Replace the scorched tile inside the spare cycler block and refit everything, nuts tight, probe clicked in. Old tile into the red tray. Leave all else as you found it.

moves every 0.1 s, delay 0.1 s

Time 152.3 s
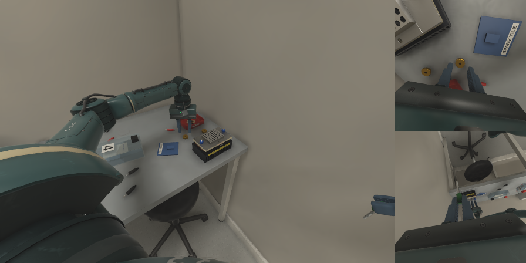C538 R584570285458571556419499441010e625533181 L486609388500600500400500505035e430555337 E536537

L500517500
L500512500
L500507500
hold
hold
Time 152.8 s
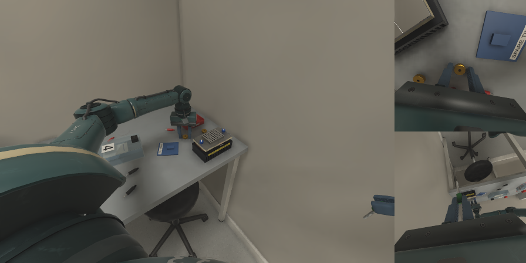C538 R584570285458571556419499441010e625533181 L486617388500600500400500505035e430558337 E536537

L501499500500500500481
hold
hold
hold
hold
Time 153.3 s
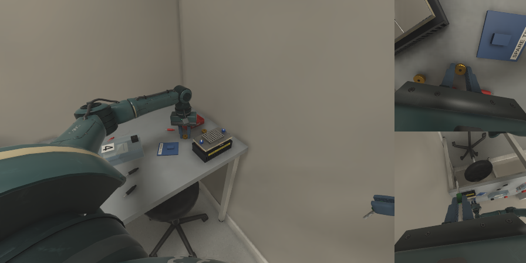C538 R584570285458571556419499441010e625533181 L486616388500600500400500505024e431558337 E536537

hold
L500491500
L500481500
L501467498
L502459495
L505459491500497500500e499485502
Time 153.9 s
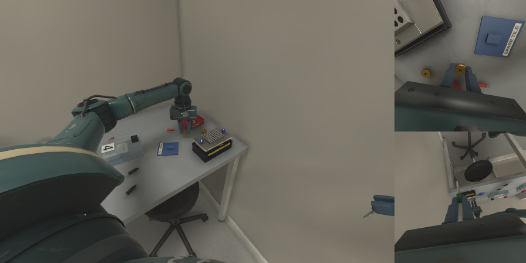C538 R584570285458571556419499441010e625533181 L487607388500600500400500505024e430555337 E536537

L509465487500493500500e500485502
L510477485499488501500e501491501
L510487486499484500500e502497501
L510493486499482500500
L510495484500481500500
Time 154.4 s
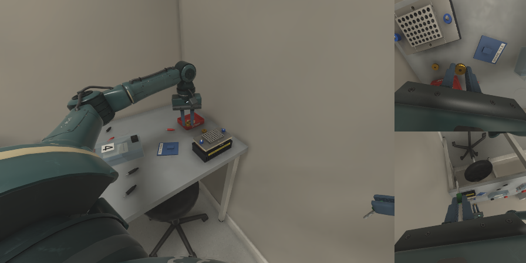C538 R584570285458571556419499441010e625533181 L491593381500600500401500485024e430550338 E536537

L511496482500481500500
L512498482500481500500
L513499481499481500500
L514500480500481500500
L514500480500481500500
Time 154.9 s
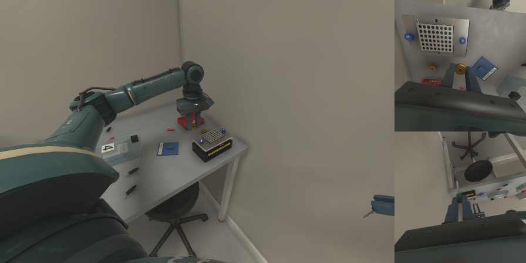C538 R584570285458571556419499441010e625533181 L497591371500600500412500452024e431551338 E536537

L513500481500481500500
L512500483499482499500
L510501486499484499500
L508503489500489500500
L506504491500494500500
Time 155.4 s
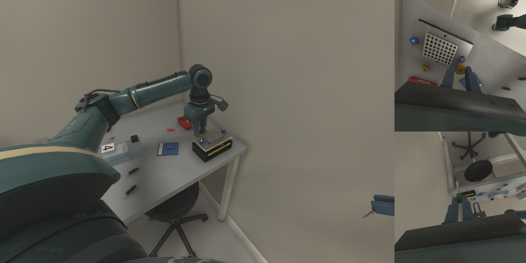C538 R584570285458571556419499441010e625533181 L503592363500600500431500427024e433552339 E536537

hold
hold
L500500500
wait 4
L500501500
L500503500
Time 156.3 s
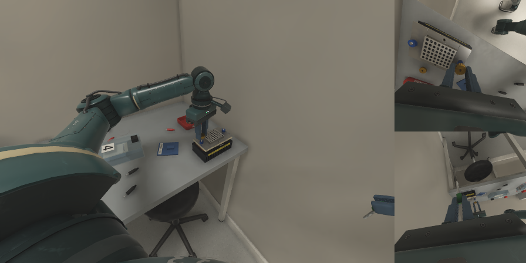C538 R584570285458571556419499441010e625533181 L505593361500600500434500425024e434553339 E536537

L500505500
L500506500
L500506500
L500506500
L500506500
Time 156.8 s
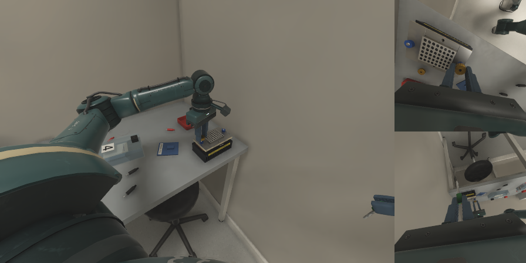C538 R584570285458571556419499441010e625533181 L505596361500600500434500425024e433554339 E536537

L500505500
L500506500
L500508500
L500500500
hold
hold
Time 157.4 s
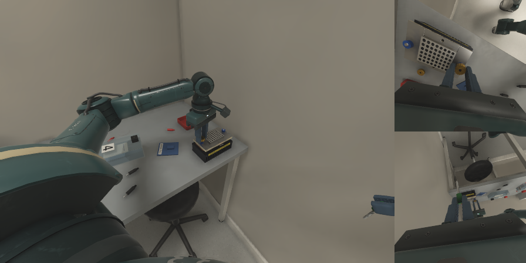C538 R584570285458571556419499441010e625533181 L505596361500600500434500425024e433554338 E536537

hold
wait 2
L500500500500524500504
L500501500500549501500
L500501500501560501500
L500501500501562500500
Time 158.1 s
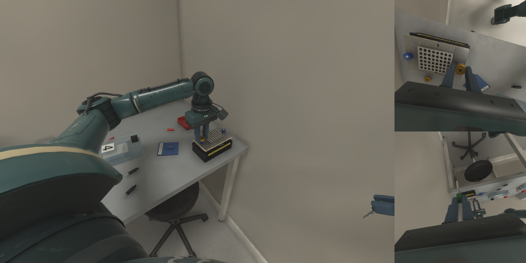C538 R584570285458571556419499441010e625533181 L505596361500600500413500451024e434554339 E536537

L500501500500561500500e498495500
L500501500500561501500
L500501500501562501500
L500501500501553500510
L500501500500512500507
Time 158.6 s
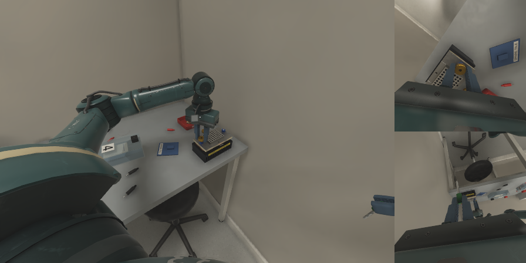C538 R584570285458571556419499441010e625533181 L505597361500600500418500558024e433553339 E536537

L500500500500466500500
L500500501500444500500
L500500500499439500500e500500500
L500500500499439500500
L500499500500438500500
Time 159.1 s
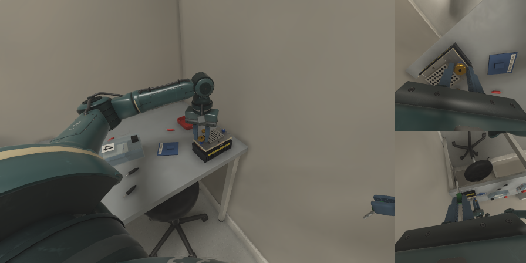C538 R584570285458571556419499441010e625533181 L505597361500600500401500516031e434554339 E536537

L500500500500439500500
L500500500500446499488
L500500500500488499500e499498500
L500500500500533500500
L500500500500557500500
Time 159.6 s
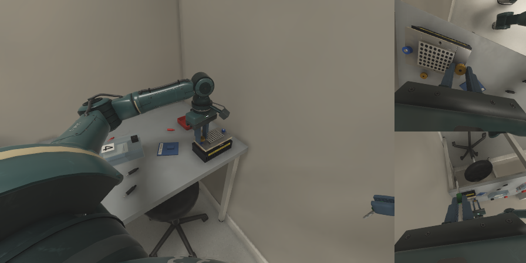C538 R584570285458571556419499441010e625533181 L505597361500600500423500437025e433555338 E536537

L500500500501561500500
L500500500501562500494
L500500500501561501500e501495501
L500500500501561501500
L500500500501554501510
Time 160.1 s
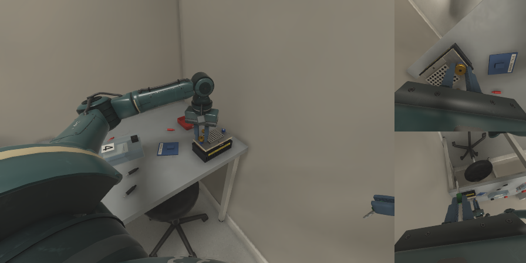C538 R584570285458571556419499441010e625533181 L505597361500600500407500538025e433553339 E536537

L499500500500513500507
L500500500500467500500
L500500500500443500500
L500500500499439500500e500500500
L500500500499438500500
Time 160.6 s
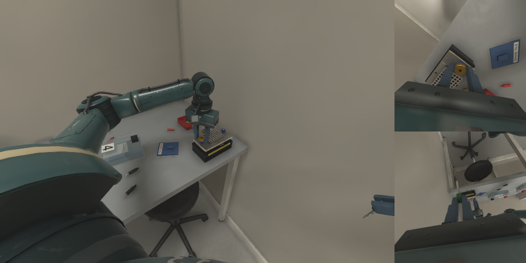C538 R584570285458571556419499441010e625533181 L505597361500600500407500537032e433554338 E536537

L500499501500439500500
L500500500500439500500
L500500500500446499488
L500500500500488499500e499498500
L500500500500533500500
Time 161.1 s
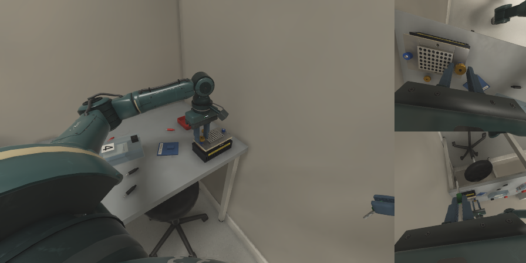C538 R584570285458571556419499441010e625533181 L505597361500600500424500435028e434555338 E536537

L500500500500557501500
L500500500500562500500
L500500500501561500494
L500500500501561500500e499496500
L500500500501561501500
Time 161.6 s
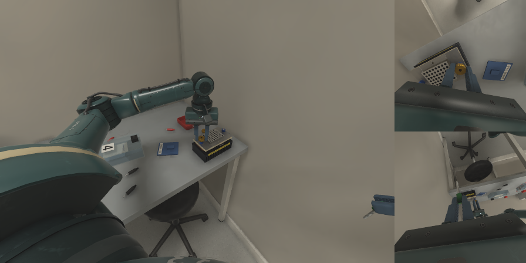C538 R584570285458571556419499441010e625533181 L505596361500600500401500517025e433554338 E536537

L499500500500554501510
L499500500500512501506
L500500500500467500500
L501501500500444500500e500501500
L500500500500439500500
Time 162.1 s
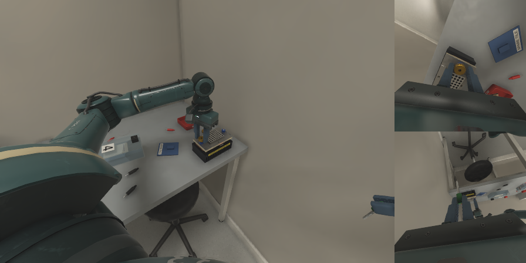C538 R584570285458571556419499441010e625533181 L505597361500600500417500556031e433554339 E536537

L500500500500439500500
L500500500500438499500
L500500500500438499500e500500500
L500500500499446499488
L500500500500488500500
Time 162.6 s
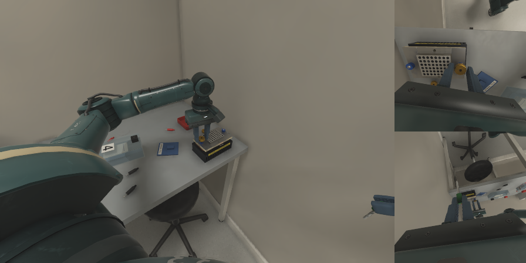C538 R584570285458571556419499441010e625533181 L505597361500600500413500450031e434554338 E536537

L500500500500533500500
L500500500500557500500
L500500500500562500500e498495500
L500500500501561500500
L500500500501562500500
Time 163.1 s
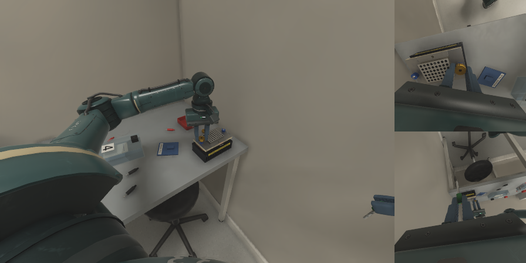C538 R584570285458571556419499441010e625533181 L505597361500600500400500494025e433554339 E536537

L500500500501561501500
L500500500501553501510
L499500500500512500506
L499500500500467500500
L500500500500443500500e499498500
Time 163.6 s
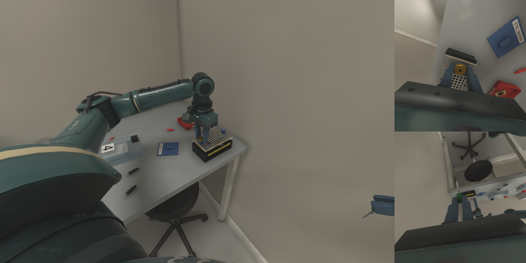C538 R584570285458571556419499441010e625533181 L505597361500600500429500571031e433553339 E536537

L501500500500439500500
L500499500499438500500
L500500500499438499500
L500500500500439499500
L500500500500446500488
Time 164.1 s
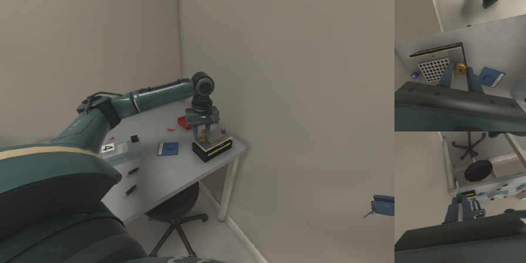C538 R584570285458571556419499441010e625533181 L505597361500600500404500471031e433554338 E536537

L500500500500489500500
L500501500500533500500e499498500
L500501500500556500500
L500501500500561500500
L500501500501563501500
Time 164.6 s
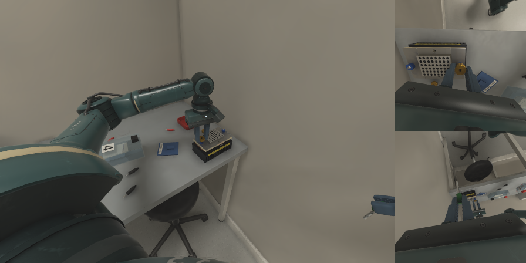C538 R584570285458571556419499441010e625533181 L505597361500600500404500472025e433554339 E536537

L500501500501563501500e498496500
L500501500500562500500
L500501500500557501500
L499501500501536501500
L499501500500514500500
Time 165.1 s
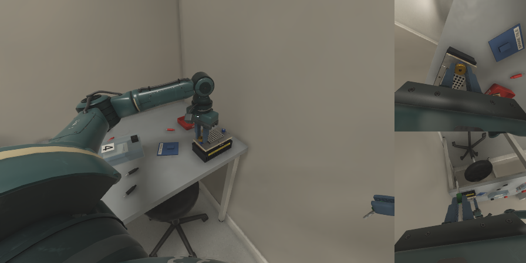C538 R584570285458571556419499441010e625533181 L505597361500600500432500573025e433553339 E536537

hold
hold
L500501500500475500510
L500501500500450500506
L500500500499440500500e500500500
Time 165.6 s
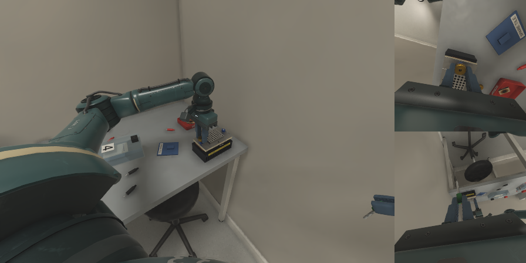C538 R584570285458571556419499441010e625533181 L505597361500600500431500573028e433553339 E536537

L500499500499438500500
L500499500500439500500
L500500500500439499500
L500500500500438499500
L500500500500446499488e500499500
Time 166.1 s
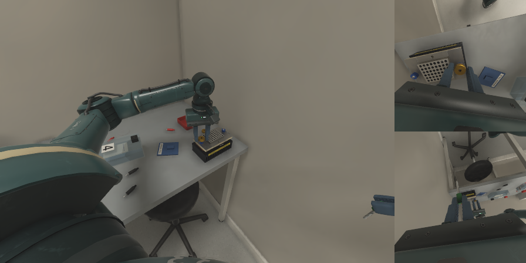C538 R584570285458571556419499441010e625533181 L505597361500600500404500471031e434554338 E536537

L500501500500488500500
L500500500500533500500
L500500500500556501500
L500500500500562501500
L500500500500562500500
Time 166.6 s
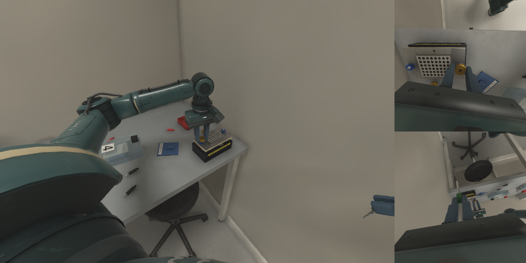C538 R584570285458571556419499441010e625533181 L505597361500600500404500472025e433554338 E536537

L500500500500562500500e498496500
L500500500501562501500
L500500500501553500510
L500500500500511500506
L499500500500466500500
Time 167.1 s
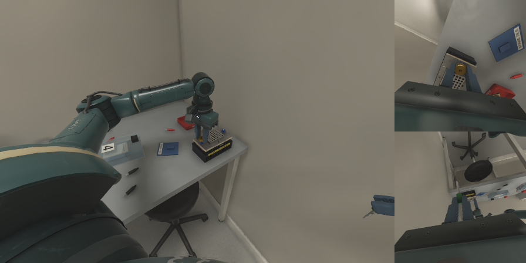C538 R584570285458571556419499441010e625533181 L505597361500600500431500572025e433553339 E536537

L500500500500444500500e499498500
L500500500500439500500
L500500500500438500500
L500500500499438500500
L500500500499439499500
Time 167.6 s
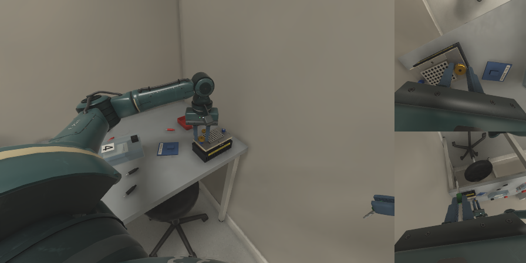C538 R584570285458571556419499441010e625533181 L505597361499600500400500493031e433553339 E536537

L500500500500446499488
L500500500500488500500
L500500500500533500500
L500500500500557500500e501495501
L500500500501562501500
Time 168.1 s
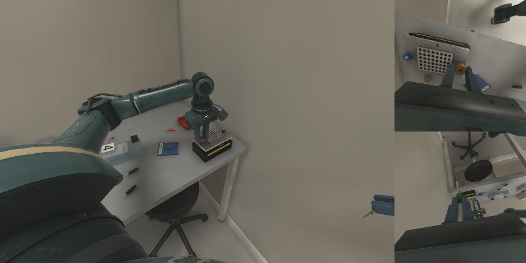C538 R584570285458571556419499441010e625533181 L505597361500600500412500452025e433555338 E536537

L500500500501562501500
L500500500500562500500
L500500500500561501500
L500500500501553501510e499497500
L499500500500512500506
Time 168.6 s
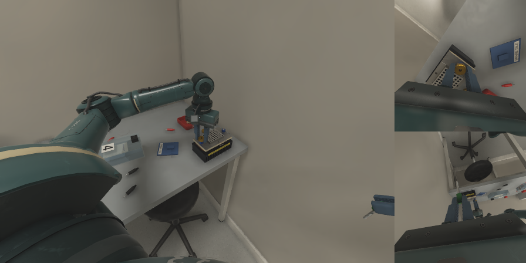C538 R584570285458571556419499441010e625533181 L505597361500600500418500558025e433554339 E536537

L500500500500467500500
L500501500500443500500
L500500500500439500500e500500500
L500500500499439499500
L500500500499439499500
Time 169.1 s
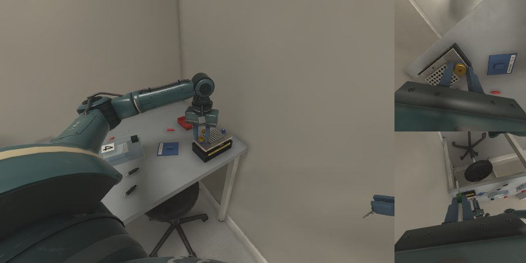C538 R584570285458571556419499441010e625533181 L505597361499600500401499515031e433554338 E536537

L500500500499439500500
L500500500500447500488
L500500500500488500500
L500500500500533500500e498496500
L500500500501556500500
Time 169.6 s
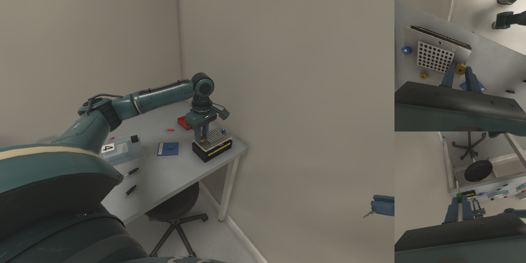C538 R584570285458571556419499441010e625533181 L505597361500600500422500437025e434555338 E536537

L500500500501561500500
L500500500500562500500
L500500500500562501500
L500500500501561501500e501496501
L500500500501553500510
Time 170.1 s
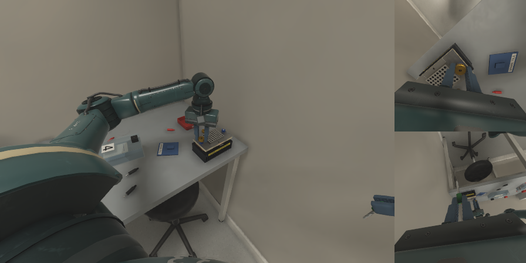C538 R584570285458571556419499441010e625533181 L505597361500600500408500539025e433554338 E536537

L499500500500512500506
L499500500500466500500
L500500500500443500500
L501500500499439500500e500499500
L500500500499439500500
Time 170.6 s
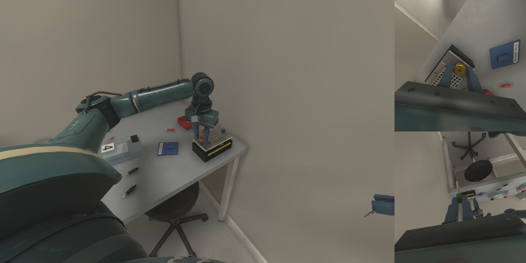C538 R584570285458571556419499441010e625533181 L505597361500600500407500537031e433554338 E536537

L500500500500439500500
L500500500500438500500
L500500500500446499488
L500500500500488500500
L500500500500534500500
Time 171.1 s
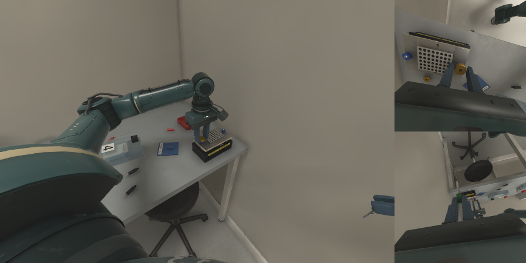C538 R584570285458571556419499441010e625533181 L505597361500600500424500435026e433555338 E536537

L500500500500557500500e498496500
L500500500500561500500
L500500500500562500500
L500500500501561501500
L500500500501562501500
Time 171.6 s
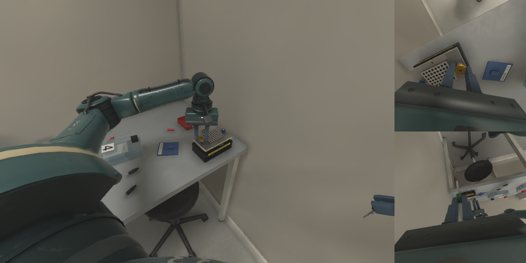C538 R584570285458571556419499441010e625533181 L505597361500600500401500516025e433554338 E536537

L500500500501554500510e499497500
L499500500500512500507
L499500500500467500500
L500500500500443500500
L501500500500439500500e500500500
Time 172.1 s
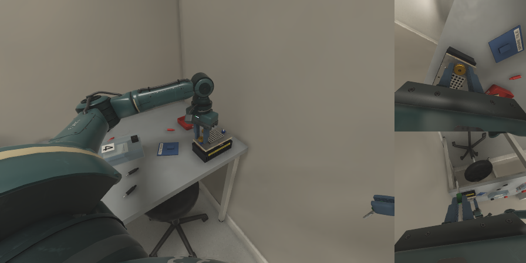C538 R584570285458571556419499441010e625533181 L504597361500600500417500556032e433553338 E536537

L500500500499438500500
L500500500499438500500
L500500500499438500500
L500500500500447500488
L500500500500489500500
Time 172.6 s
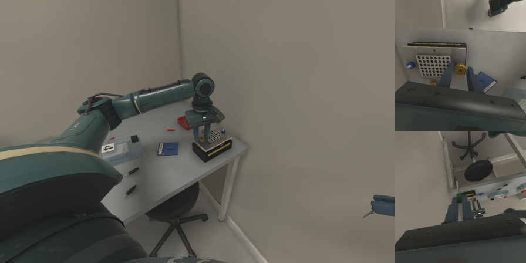C538 R584570285458571556419499441010e625533181 L505597361499600500414499450032e434555338 E536537

L500500500500533500500e498496500
L500500500501556500500
L500500500501561500500
L500500500500562500494
L500500500500562500500
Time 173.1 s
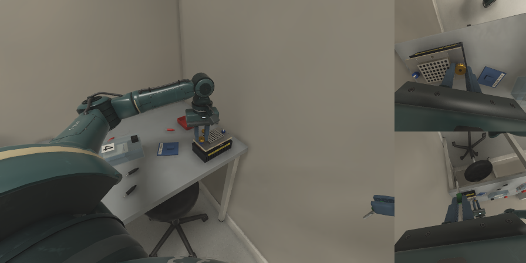C538 R584570285458571556419499441010e625533181 L505597361500600500400500494025e433554338 E536537

L500500500500562501500e498496500
L500500500501557501500
L499500500501536500500
L499500500500514500500
hold
